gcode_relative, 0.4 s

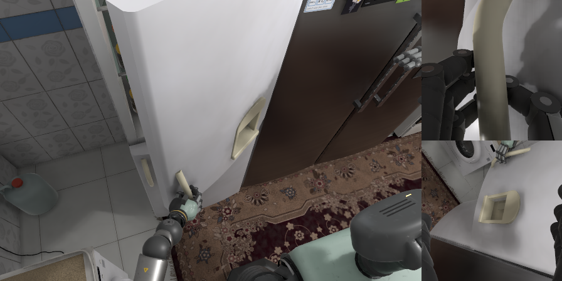R 407 -317 599, -5 79 -62, 44 57 69, 126, tips 0 -75 145, 23 74 147, 0 74 147, -23 74 147. L 452 290 155, 62 -49 -62, 61 79 -1, 0, tips 0 2 142, 23 -9 144, 0 -8 148, -23 10 140. Camera 70 393 1205, 47 -19 -86, -32 -95 4

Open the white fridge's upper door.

T1 G91 G1 X0.3 Y0.2 Z0.0
T2 G91 G1 X-1.7 Y-1.2 Z0.1
T2 M100 (thumb) 0.0 -1.4 -1.1
T2 M100 (index) 0.0 0.2 1.2
T2 M100 (ring) 0.0 1.4 -0.3
